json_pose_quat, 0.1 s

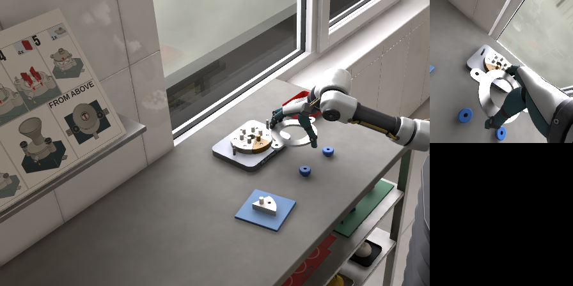R 460 -371 84, 4 -2 -100, 90 -43 5, 96, tips 18 -20 119, 21 118 116, 4 118 118, -13 114 117, -28 110 98. Base. Camera 272 897 972, 26 -78 -57, -96 -26 -8
{"arm": {"position": [0.460, -0.371, 0.084], "rotation": [0.019, 0.846, 0.533, 0.013], "gripper": 0.096, "thumb": [0.018, -0.020, 0.119], "index": [0.021, 0.118, 0.116], "middle": [0.004, 0.118, 0.118], "ring": [-0.013, 0.114, 0.117], "little": [-0.028, 0.110, 0.098]}, "base": [0.000, 0.000, 0.000]}

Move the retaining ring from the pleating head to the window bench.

{"arm": {"position": [0.412, -0.360, 0.069], "rotation": [0.018, 0.846, 0.533, 0.013], "thumb": [0.017, 0.008, 0.126], "index": [0.020, 0.098, 0.123], "middle": [0.004, 0.107, 0.121], "ring": [-0.012, 0.109, 0.119]}}
